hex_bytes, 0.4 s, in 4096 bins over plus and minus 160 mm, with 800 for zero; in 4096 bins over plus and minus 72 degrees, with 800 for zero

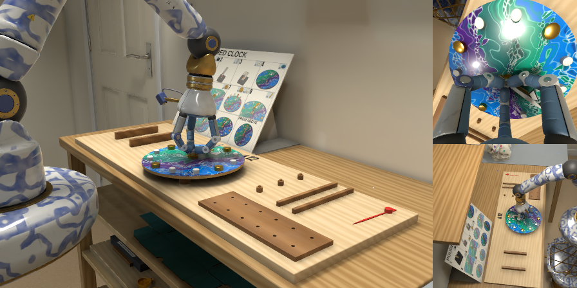R -58 296 956, -12 99 -8, 73 15 67, 9, tips 0 -9 131, 12 7 131, -12 6 131. Base. Camera 355, 0 28 96, 100 1 0

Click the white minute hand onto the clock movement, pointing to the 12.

8027ED77F800800800FFF8008277D38297E38187D87C480F800800800
